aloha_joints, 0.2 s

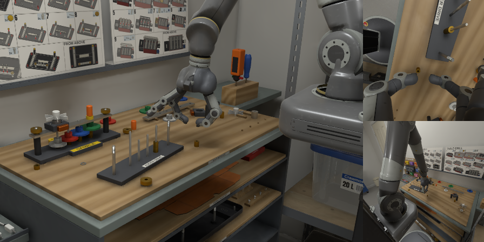R joints 14 20 24 134 -27 28 8, 456 63 968, 8 2 -100, 98 20 8, 23, tips 0 -24 158, 30 125 157, 0 22 160, -30 125 157. Torso joints 835. Base. Camera -183 1071 1375, 53 -79 -32, -82 -57 4
[0.240, 0.357, 0.427, 2.333, -0.469, 0.487, 0.138, 0.15, 0.000, -0.024, 0.158, 0.030, 0.125, 0.157, 0.000, 0.022, 0.160, -0.030, 0.125, 0.157, 0.835, 0.000, 0.000, 0.000]

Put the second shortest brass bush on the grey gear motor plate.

[0.174, 0.401, 0.324, 2.357, -0.495, 0.404, 0.306, 0.15, 0.000, -0.025, 0.158, 0.030, 0.125, 0.157, 0.000, 0.022, 0.160, -0.030, 0.125, 0.157, 0.835, 0.000, 0.000, 0.000]
